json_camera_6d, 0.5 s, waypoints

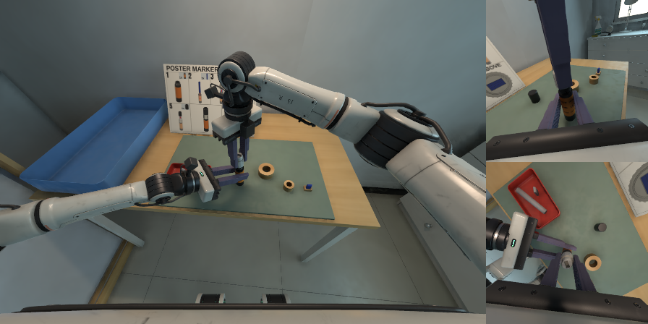R -13 -6 514, 0 66 75, 72 -52 46, 29. L -5 36 567, 80 -12 59, 51 64 -57, 29. Base. Head 0 49. Camera 1277, 0 -66 -75
{"right": {"position": [-0.013, -0.006, 0.514], "rotation": [-0.690, -0.547, 0.474, 0.724, -0.517, 0.457], "gripper": 0.029}, "left": {"position": [-0.005, 0.036, 0.567], "rotation": [0.315, -0.755, -0.575, 0.512, 0.645, -0.568], "gripper": 0.029}, "base": [0.000, 0.000, 0.000], "head": [0.001, 0.851]}

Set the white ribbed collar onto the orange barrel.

{"right": {"position": [-0.012, 0.002, 0.522], "rotation": [-0.690, -0.546, 0.474, 0.724, -0.517, 0.457], "gripper": 0.000}, "left": {"position": [-0.005, 0.039, 0.569], "rotation": [0.327, -0.757, -0.565, 0.514, 0.645, -0.566], "gripper": 0.000}, "base": [0.000, 0.000, 0.000], "head": [0.001, 0.851]}
